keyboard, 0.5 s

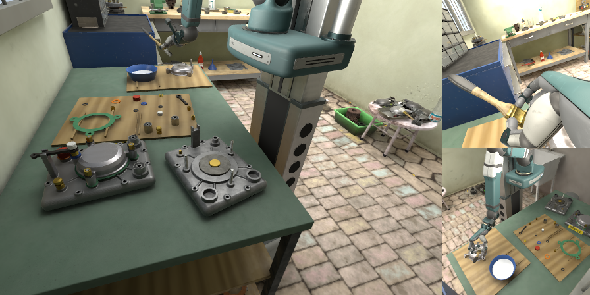R -288 315 1268, -83 54 13, 18 3 98, 11, tips 17 28 107, 17 63 109, 6 45 62. Base. Camera 1251, 3 59 81, 100 -6 0

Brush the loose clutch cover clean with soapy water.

> a81 f5 s76 i8 q12 j3 x11
